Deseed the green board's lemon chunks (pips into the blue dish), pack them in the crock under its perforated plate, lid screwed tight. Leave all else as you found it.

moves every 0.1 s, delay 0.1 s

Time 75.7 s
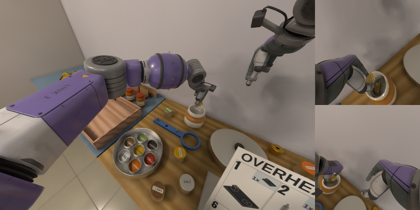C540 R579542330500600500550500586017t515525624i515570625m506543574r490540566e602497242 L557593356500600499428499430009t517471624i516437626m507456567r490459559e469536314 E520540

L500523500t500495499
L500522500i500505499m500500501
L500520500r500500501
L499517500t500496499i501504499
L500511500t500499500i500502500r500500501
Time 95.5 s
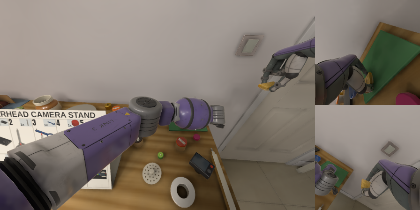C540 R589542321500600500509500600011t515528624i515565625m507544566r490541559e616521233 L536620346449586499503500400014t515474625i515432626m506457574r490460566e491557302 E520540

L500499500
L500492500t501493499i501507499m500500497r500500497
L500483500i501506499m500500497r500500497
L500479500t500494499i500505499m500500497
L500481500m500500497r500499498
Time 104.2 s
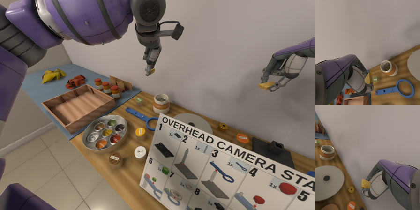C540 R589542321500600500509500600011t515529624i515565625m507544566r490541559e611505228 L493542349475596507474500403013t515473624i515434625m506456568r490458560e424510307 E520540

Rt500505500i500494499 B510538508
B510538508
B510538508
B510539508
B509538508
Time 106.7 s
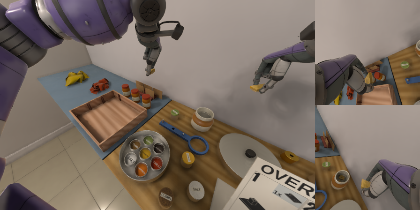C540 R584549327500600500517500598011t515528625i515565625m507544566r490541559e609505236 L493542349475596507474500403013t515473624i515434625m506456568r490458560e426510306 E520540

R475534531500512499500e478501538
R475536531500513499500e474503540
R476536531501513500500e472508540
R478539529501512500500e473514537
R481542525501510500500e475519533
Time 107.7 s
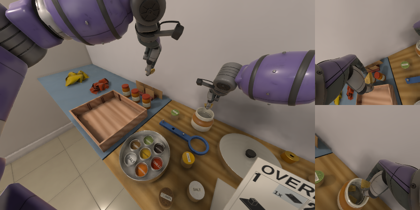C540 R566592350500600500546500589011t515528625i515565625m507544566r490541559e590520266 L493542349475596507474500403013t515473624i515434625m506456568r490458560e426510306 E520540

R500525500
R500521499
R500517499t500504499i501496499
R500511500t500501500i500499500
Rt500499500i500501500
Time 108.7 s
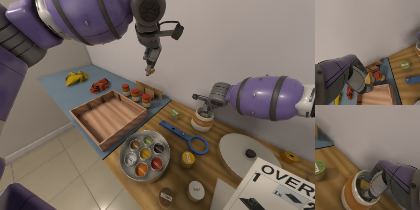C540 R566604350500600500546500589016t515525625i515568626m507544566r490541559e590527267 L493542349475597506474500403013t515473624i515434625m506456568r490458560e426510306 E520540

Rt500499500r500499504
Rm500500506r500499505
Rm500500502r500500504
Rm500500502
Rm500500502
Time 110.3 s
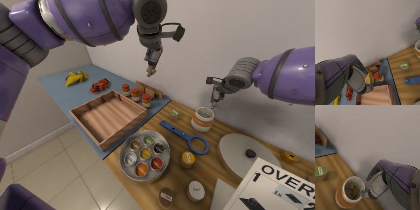C540 R570580345500600500526500596018t515523625i515570626m506544574r490540566e599513256 L497544349476597507472500404013t515473624i515434625m506456568r490458560e428510307 E520540

R511477484500482500500 L538522501499508496500
R511477484500482500500 L543526501498509496500
R511477484499482500500 L545528501498510496500e527513510
R511478484499482500500 L545528500499511495500e527511508
R512477484500482500500 L546528501499511495500
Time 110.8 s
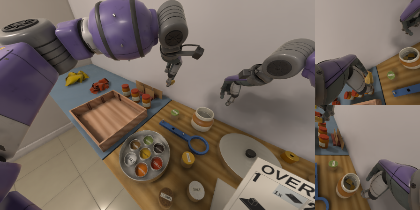C540 R575567336500600500493500600018t515523625i515570626m506544574r490540566e608511244 L519558349484598507456499410013t515473624i515434625m506456568r490458560e441516312 E520540

R512478484500481500500 L546528501498511495500
R512478484499482500500 L545527501497510495500t500494499i501505499
R511478484499482500500 L545528501497510495500i501506499
R511477484500481500500 L546528501498511495500t500493499m500500499e533518502
R511478484500482500500 L546527501498511496500e533517499
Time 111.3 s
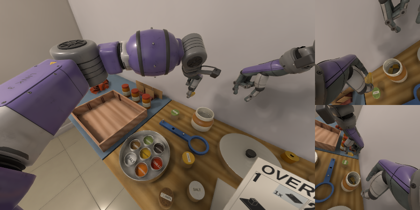C540 R582555328500600500460500592018t515523625i515570626m506544574r490540566e613513235 L545573350493600504439499421013t515473624i515434626m506456568r490458560e458526315 E520540

R511478484499482500500 L545527501498510496500r500500499e534518497
R511477484499482500500 L544530501497510495500e534521495
R511479485500482500500 L540533502497510496500
R509481487500485500500 L528535502498507497500
R507486490499489500500 L513535501
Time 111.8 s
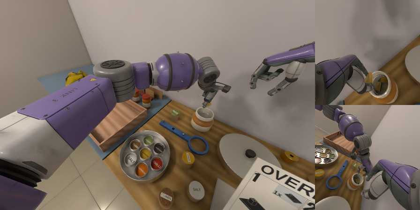C540 R587544320500600500434500575018t515523625i515570626m506544574r490540566e614513233 L566590350499600499426499432012t515472624i515434626m506456567r490458559e476537312 E520540

R503491495499493500500 L503532501
L500525500t500495499
L500522500t500496499i500505499r500500501
R501501500 L500518500t500497499i500504499
L500511500t500499500i500501500r500500501
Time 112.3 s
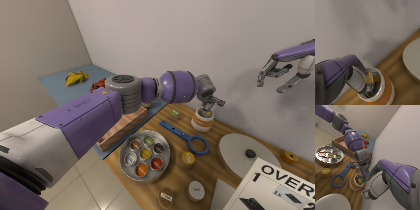C540 R588542318500600500429500571018t515523625i515570626m506544574r490540566e614513233 L567603350500600500426500432013t515473624i515434626m506456567r490458559e477545311 E520540

Lt501500500i500499500r500500499
Lt500501500i500498500r500500499
Lt500501500i500498500
Lt500502500i501498500
Lt500503500i501497500
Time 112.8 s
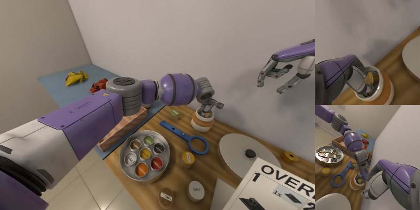C540 R588542318500600499429500571018t515523625i515570626m506544574r490540566e614513233 L567604350500600500426500432016t515474625i515431626m506456567r490458559e477546310 E520540

Li500497500
hold
hold
L500499500i500498500
L500491500e500491502
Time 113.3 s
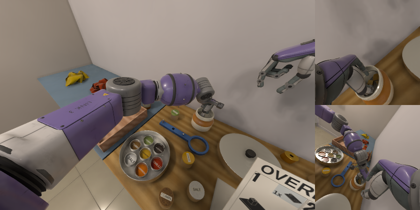C540 R588542318500600499429500571018t515523625i515570626m506544574r490540566e614513233 L567604350500600500426500432019t515477625i515429626m506456567r490458559e477546311 E520540

L500480500
L498468500i500501500m500500502r500501502
L493461500500499500500m500500505r500501504
L481461500500497500500i499502500m500500506r500501505
L469464499500494500500r500501505
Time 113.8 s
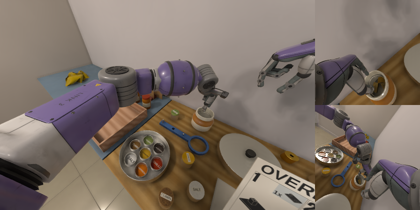C540 R588542318500600499429500571018t515523625i515570626m506544574r490540566e614513233 L563588350500600500428500431019t515477625i515429626m506457571r490459562e472537313 E520540

L460469498500493500500e460479507
L456473498499492501500m500500502r500500502
L454474498499492501500
L454474498499492500500
L454474498500492500500
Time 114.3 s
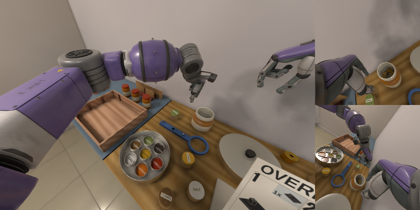C540 R588542318500600499429500571018t515523625i515570626m506544574r490540566e614513233 L540572349501600500438501421019t515477625i515429626m507457574r490460566e450528315 E520540

L454475498500492501500e462487495
Re500499499 L453474498499492501500e460485493
L454475498499492500500e462486490
L455474499499492500500
L454475499499492501500
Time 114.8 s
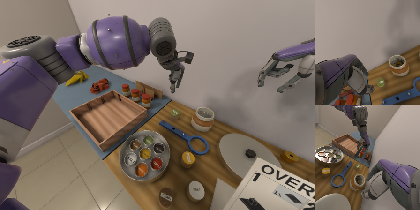C540 R588542318500600499429500571018t515523625i515570626m506544574r490540566e614513233 L516559348501600500451501413019t515477625i515429626m507457574r490460566e430521310 E520540

L455474498499493501500
L455475498500493501500
L456475498500493500500
L461478498499493500500
L470482499500494501500
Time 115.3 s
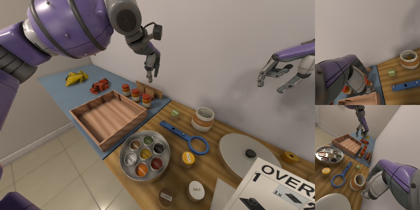C540 R588542318500600499429500571018t515523625i515570626m506544574r490540566e614513233 L493545347501600500462500407019t515477625i515429626m507457574r490460566e414519303 E520540

R500500500 L479488499500496501500e489493491
L490494500e495494495
Le499499499
hold
hold
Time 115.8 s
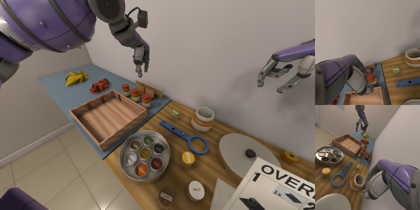C540 R588542318500600499429500571018t515523625i515570626m506544574r490540566e614513233 L487542347500600500466500406019t515477625i515429626m507457574r490460566e410517300 E520540

L500500500
Rt500494501i500510500m500501505r500500502
Rt499474500i500527497m499511522r499502516
Rt499456493i501544491m498545540r498525542
Rt501452485i504545485m498577531r497561546
Rt500463482i503530487m499576512r498587522
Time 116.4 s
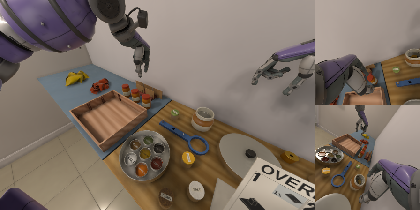C540 R588542318500600499429500571077t514492624i516603621m505566607r489549595e614513233 L487542347500600500466500406019t515477625i515429626m507457574r490460566e410517300 E520540

Ri504518489m500549494
Rt500492493i503509494
Rt501497496r501511494
Ri501502498
B499498500
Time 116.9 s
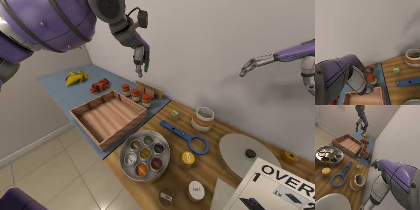C540 R588542318500600499429500571096t515464607i521629608m504630609r487630605e614513233 L487542347500600500466500406019t515477625i515429626m507457574r490460566e410517300 E520540

B498496500
B497493501
B496490501
B495486502
B494484502
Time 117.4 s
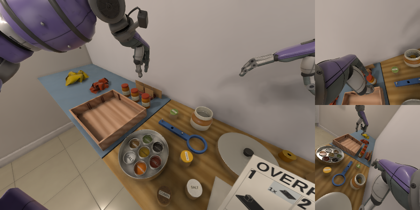C540 R588542318500600499429501571096t515464606i521629607m504630608r488631605e615513233 L487542347500600500466500406019t515477625i515429626m507457574r490460566e411517299 E520540

B493481502
B492479502
B491476503
B490474503
B489472504
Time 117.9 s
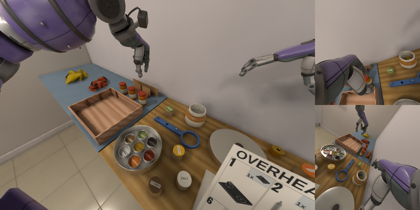C540 R588542318500600499429501571096t515464606i521629607m504630608r488631605e615513232 L487542347500600500466500406019t515477625i515429626m507457574r490460566e412517299 E520540

B488470504
B487467504
B487465504
B486464504
B486463504
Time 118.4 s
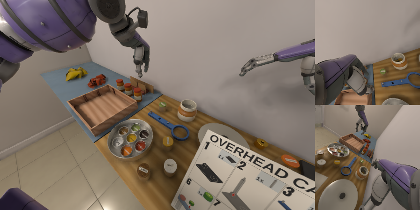C540 R588542318500600499429500571096t515464606i521629607m504630608r488631605e615513232 L487542347500600500466500406019t515477625i515429626m507457574r490460566e412518299 E520540

B485462505
B485461505
B485460505
B485461504
B484459505
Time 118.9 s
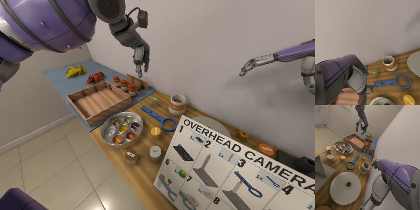C540 R588542318500600499429500571096t515464606i521629607m504630608r488631605e616513232 L487542347500600500466500406019t515477625i515429626m507457574r490460566e412518298 E520540

B484460505
B484459505
B485460505
B485460505
B485462504
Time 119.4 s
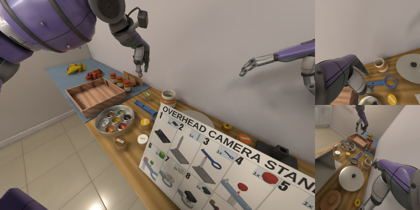C540 R588542318500600499429500571096t515464606i521629607m504630608r488631605e615513232 L487542347500600500466500406019t515477625i515429626m507457574r490460566e412518299 E520540

B486463504
B486465504
B487466504
B487466504
B488468504
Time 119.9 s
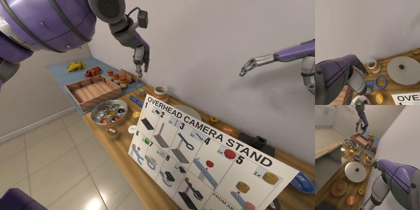C540 R588542318500600499429500571096t515464606i521629607m504630608r488631605e615513232 L487542347500600500466500406019t515477625i515429626m507457574r490460566e412517299 E520540

B488471504
B489473503
B491475503
B492478503
B492481502
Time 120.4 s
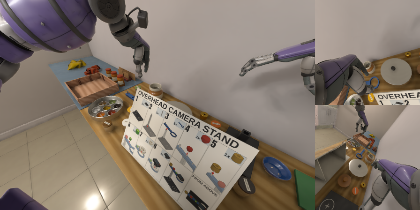C540 R588542318500600500429500571096t515464606i521629607m504630608r488631605e615513233 L487542347500600500466500406019t515477625i515429626m507457574r490460566e411518300 E520540

B493483502
B495486502
B496489502
B497492501
B498494500
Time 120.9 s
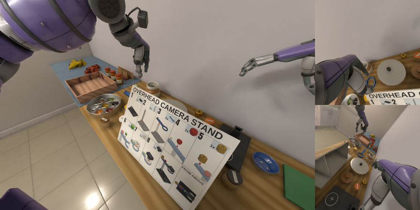C540 R588542318500600499429500571096t515464606i521629607m504630608r488631605e614513233 L487542347500600500466500406019t515477625i515429626m507457574r490460566e410517300 E520540

hold
hold
hold
hold
hold
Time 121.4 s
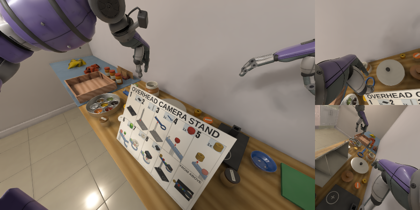C540 R588542318500600499429500571096t515464606i521629607m504630608r488631605e614513233 L487542347500600500466500406019t515477625i515429626m507457574r490460566e410517300 E520540

hold
R495508502500497500500t500504504i500496504m500495504r500495504
R489517504500494500500t500510509i500490509m500490509r500489509
R481527507500489500500t500512510i500489510m500488510r500487510
R476535508500486500500t500510508i500489509m500489508r500489508
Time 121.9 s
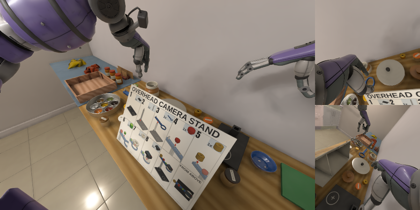C540 R585547319500600500425500566096t515469612i521624612m504624614r488624611e613516236 L487542347500600500466500406019t515477625i515429626m507457574r490460566e410517300 E520540

R473541509500484500500t500507505m500494504r500494504e494515519
R471544510500483500500t500501501i500496501m500498500e492516522
R471544511500483500500t500510503i500489503m500495501e489519524
R471543511500483500500t500496497i500499500m500499501e487520524
R470543510501483501500t500499499i500502500m500500501e485520525
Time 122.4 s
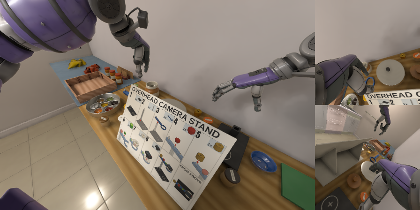C540 R570569324501600499409501541096t515481619i521610620m504614620r488616616e608525248 L487542347500600500466500406019t515477625i515429626m507457574r490460566e410517300 E520540

R470544510501483501500t500504501i500502499m499500500
R471544510500483500500t500521507i500491503m500495501
R471544511500483500500t499500500i500501500m500501500
R472541510500484500500t500494498i500504499
R474538509501485500500
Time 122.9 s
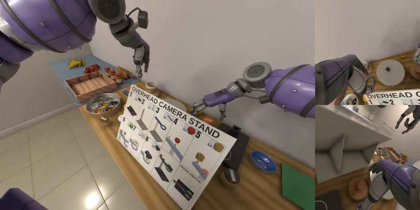C540 R554592330500600499401500510096t515487621i521610621m504613621r488616616e596538263 L487542347500600500466500406019t515477625i515429626m507457574r490460566e410518300 E520540

R480529507501488500500e476514518
R487520505500492500500t500498499
R494510502
hold
R500500500
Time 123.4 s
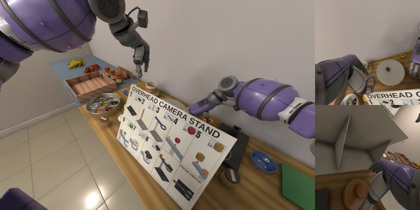C540 R547603333500600499400500495096t515479618i521615619m504615620r488616616e588543268 L487542347500600500466500406019t515477625i515429626m507457574r490460566e410517300 E520540

hold
R500501500
R500509501
R500518501
R500525501
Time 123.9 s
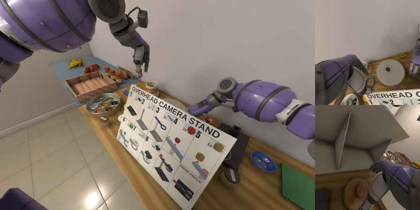C540 R547607333500600500400500495096t515479618i521615619m504615620r488616616e587545269 L487542347500600500466500406019t515477625i515429626m507457574r490460566e410517300 E520540

R501527501501500499500
R501525501
R500521500
R500518500
R500516500
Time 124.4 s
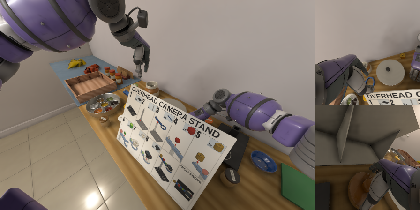C540 R547619333500600500400500495096t515479618i521615619m504615620r488616616e584552269 L487542347500600500466500406019t515477625i515429626m507457574r490460566e410517300 E520540

R500510500
R500503500
hold
Rt500502502i500496502m500497502r500497502
Rt500505503i500494503m500494503r500495503
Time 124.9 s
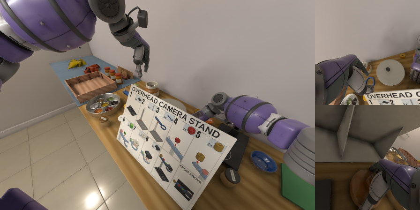C540 R547622333500600500400501495096t515479618i521614619m504615621r488615617e583554269 L487542347500600500466500406019t515477625i515429626m507457574r490460566e410517300 E520540

Rm500494503
Rt500506503i500496503m500494503r500495503
Rt500505502i500497502m500495502r500495503
Rt500504502i500495502m500495501r499495502
Rt500504502i500494503m500495501r499494501
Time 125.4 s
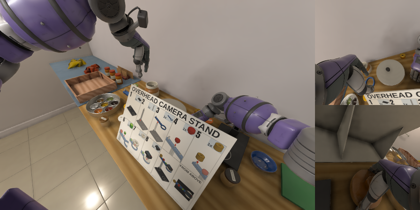C540 R547622333500600500400501495096t515486622i521607624m504606625r488607621e583554269 L487542347500600500466500406019t515477625i515429626m507457574r490460566e410517300 E520540

Rt500501501i500501500m500495501r500495500
Rt500501500m500499500r500495500
Rt501519504i500492502m500495500
Rt501537504i499481504m500489501
Rt502550501i499473504m500483501
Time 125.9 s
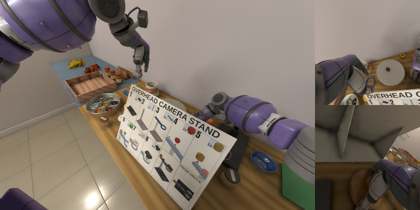C540 R547622333501600500400501495096t515489623i521605624m504604625r487601621e583553269 L487542347500600500466500406019t515477625i515429626m507457574r490460566e410517300 E520540

Rt501548501r500492501
Rt501551501i499471505m500478500r501491501
hold
Rm501479500r501492501
hold
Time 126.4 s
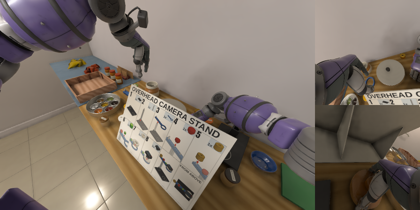C540 R547622333501600500400501495096t515489623i521604625m504603625r487599622e583553269 L487542347500600500466500406019t515477625i515429626m507457574r490460566e410517300 E520540

hold
R501490500e504491500
R500479500500500500500
R501469501501501500500
R503465499500503500500t500552501i499473504m501481500
R509457497500509500500
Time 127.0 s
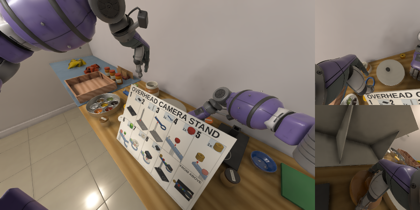C540 R547613333501600501400501496096t515489623i521604625m504603625r487599622e587546268 L487542347500600500466500406019t515477625i515429626m507457574r490460566e410518300 E520540

R514452495500515501500e530471482
R519450493500517501500e530469479
R521449492500517501500e528470475
R524452491500517500500e525473475
R525458491499516500500e521478474
